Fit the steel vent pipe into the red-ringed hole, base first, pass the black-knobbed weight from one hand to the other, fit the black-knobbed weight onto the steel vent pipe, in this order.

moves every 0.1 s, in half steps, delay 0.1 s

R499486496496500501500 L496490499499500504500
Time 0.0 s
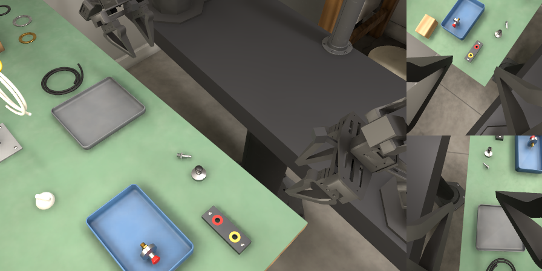C553 R465632410541580456453477415066 L535619319444583509536515592066

L494490502497502503500
L489492505490508503496
L481496514482516502500
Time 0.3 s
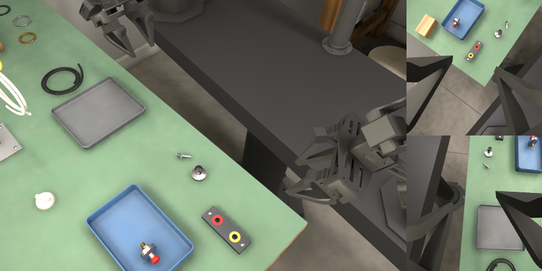C553 R465632410541580456453477415066 L535620319445583508537516591062

L472498523470528503495
L462502533457538503500
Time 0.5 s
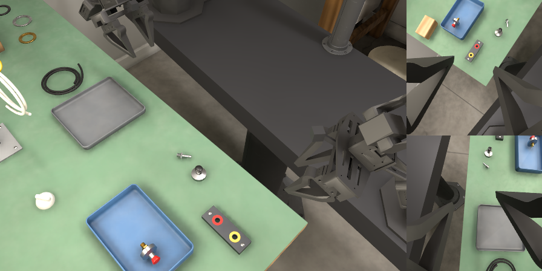C553 R465632410541580456453477415066 L534621320446584507541520589057

L456506539449546503496
L452512542443552505500
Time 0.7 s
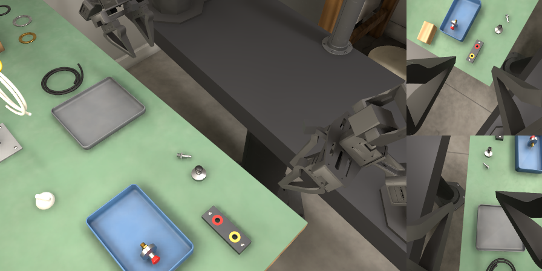C553 R465632410541580456453477415066 L532622323447585503551529581053

L450512543441554506496
L448514541439556506500
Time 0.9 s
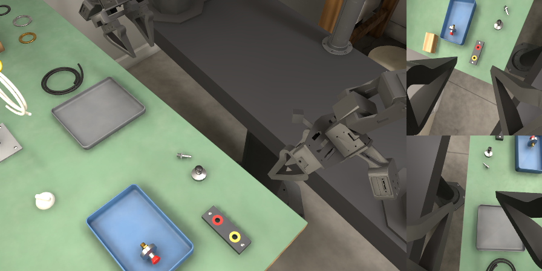C553 R465632410541580456453477415066 L529624326447585497561541568049

L448514543439556506495
L448516543442556508500
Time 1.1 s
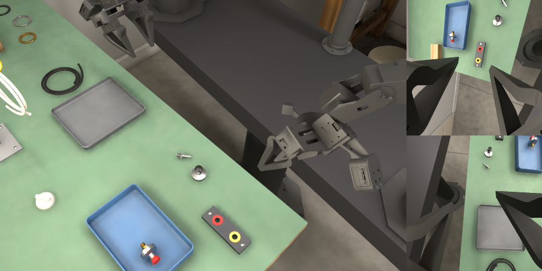C553 R465632410541580456453477415066 L525627330446584492571551550044

L450520547442558508496
L448522550442560508500
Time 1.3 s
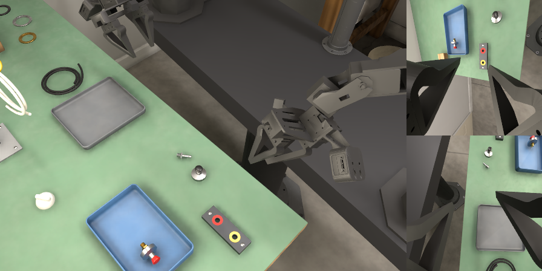C553 R465632410541580456453477415066 L522629333444582487576557529040

L447526552440562508495
L445530553442562508500
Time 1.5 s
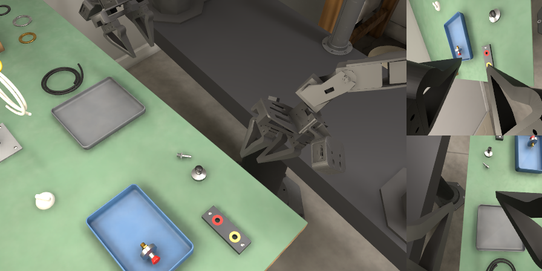C553 R465632410541580456453477415066 L519632337441579483579561507035

L445532553442562510496
L444534555444564509500
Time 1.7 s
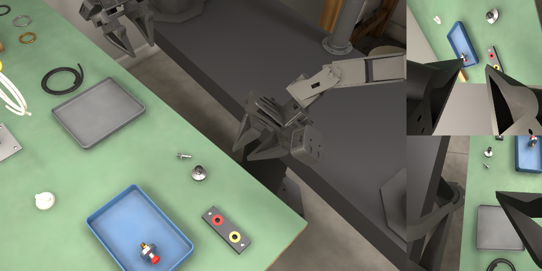C553 R465632410541580456453477415066 L515636341437575481577561484031

L442534558446564508500
L443538560446564508500
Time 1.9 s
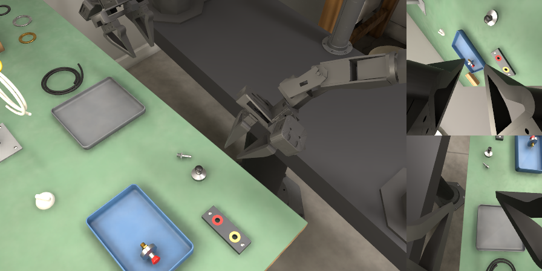C553 R465632410541580456453477415066 L511639345432571481572558461031

L441538560448564508497
L440540563450566507500
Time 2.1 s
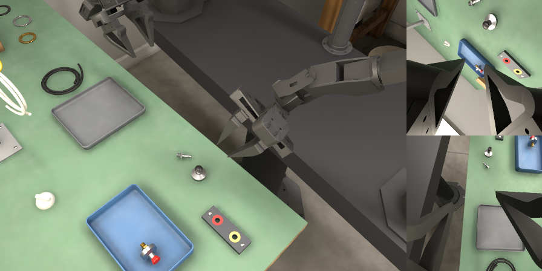C553 R465632410541580456453477415066 L507644349428568482563551441028

L439546565449568505500
L439550567449568505500
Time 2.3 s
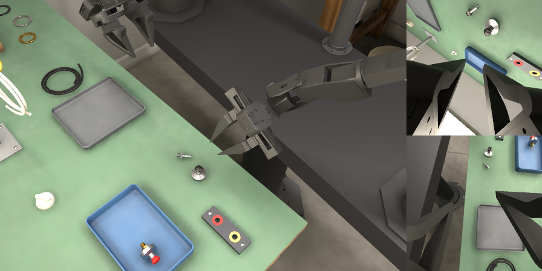C553 R465632410541580456453477415066 L502649354425564487547539421028

L440554569451570505500
L443552566456566505500
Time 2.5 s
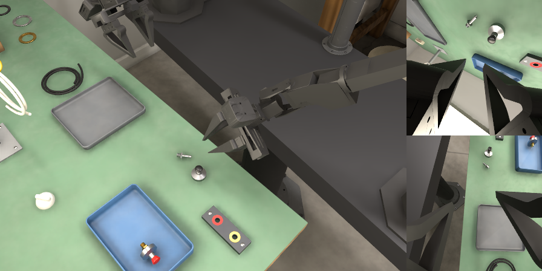C553 R465632410541580456453477415066 L498655359423563493531527409028

L447548560459560504500
L456536547468548506500
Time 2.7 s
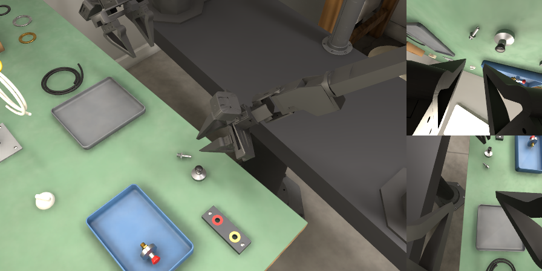C553 R465632410541580456453477415066 L495659363422562498518518403028

L464522534476536505500
L473508521487522504500
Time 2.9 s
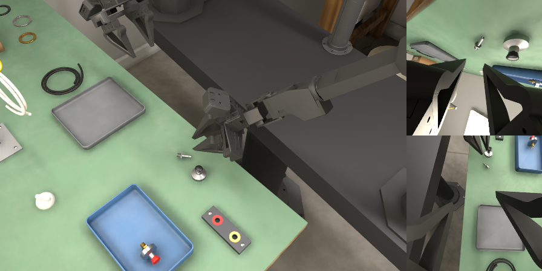C553 R465632410541580456453477415066 L492663367422562502504509401028

L480496510493512504500
L485490507
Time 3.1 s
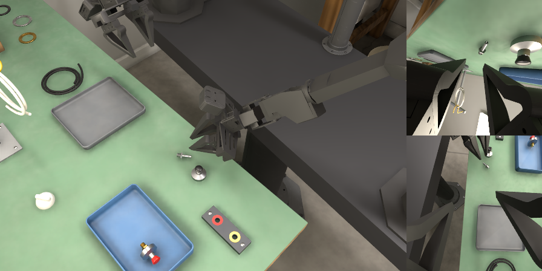C553 R465632410541580456453477415066 L491665368422562505498505400028

hold
hold
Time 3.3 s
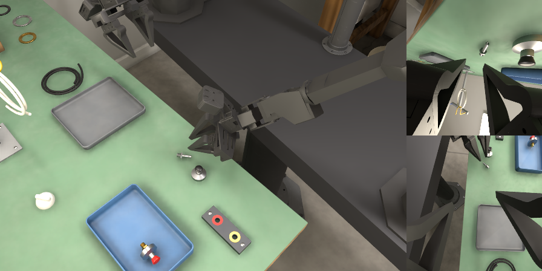C553 R465632410541580456453477415066 L491665368422562505497504400028

L487490500
L484496497501500504497
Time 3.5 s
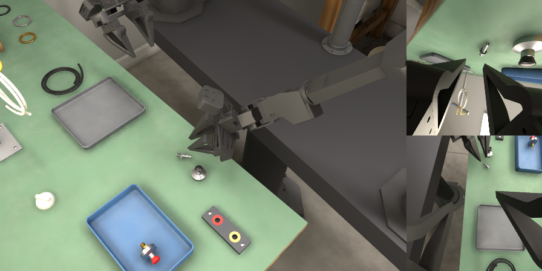C553 R465632410541580456453477415066 L491666368422562505497504400028

L478506490
L472516484500498506500
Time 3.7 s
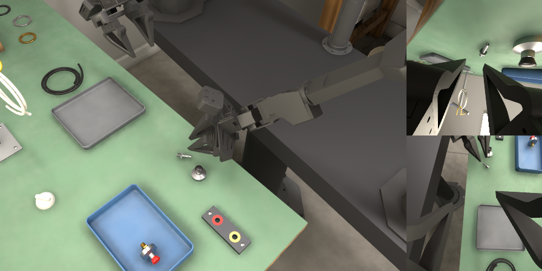C553 R465632410541580456453477415066 L490667368422562505497504400025

L474520483
L478516490
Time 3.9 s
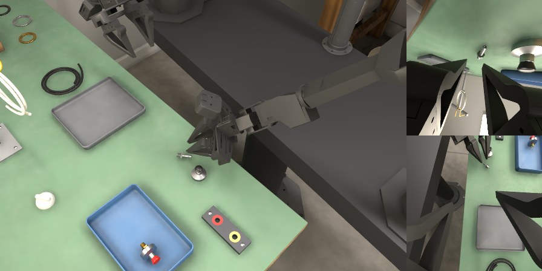C553 R465632410541580456453477415066 L489669367422562505498505400025

L482510497
L484502503499500504497
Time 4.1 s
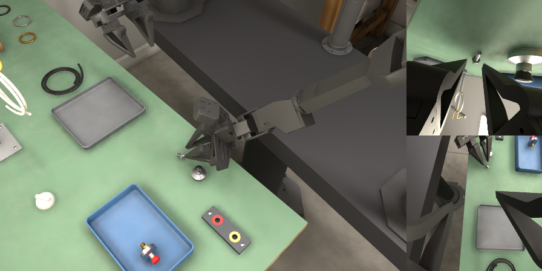C553 R465632410541580456453477415066 L488672365422562504498504400025

L487496504
L487490504500500506497
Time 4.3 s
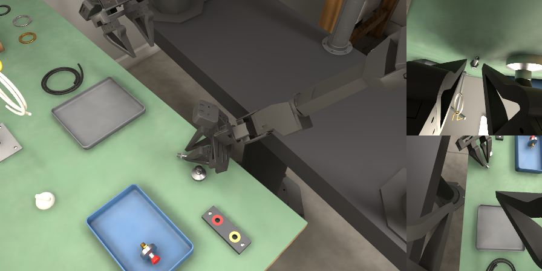C553 R465632410541580456453477415066 L488673365422562504498504400022

hold
hold
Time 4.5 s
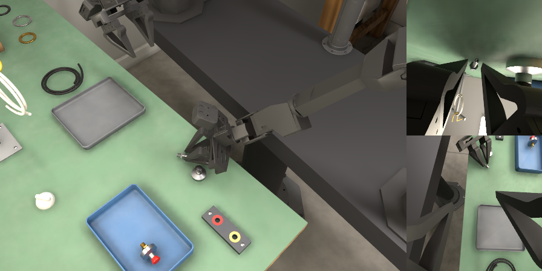C553 R465632410541580456453477415066 L488674365422562504498504400022

hold
L490486503501500504500
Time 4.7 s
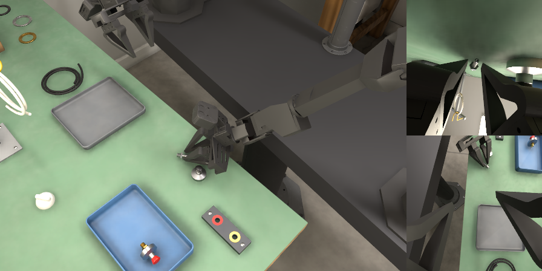C553 R465632410541580456453477415066 L488674365421562504498504400022

L490486503501500504478
hold
